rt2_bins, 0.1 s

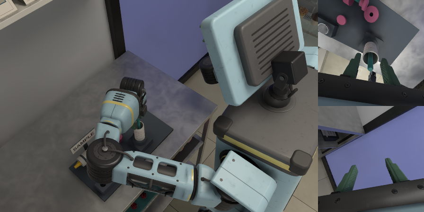R 488 -500 192, 89 24 -38, 42 -13 90, 66. L 436 114 189, 0 -1 -100, 21 -98 1, 46. Base. Camera -29 592 1182, 35 -48 -80, -81 -58 -1

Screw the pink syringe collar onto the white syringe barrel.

0 122 134 135 128 130 129 102 132 130 124 127 128 135 82 128 128 128
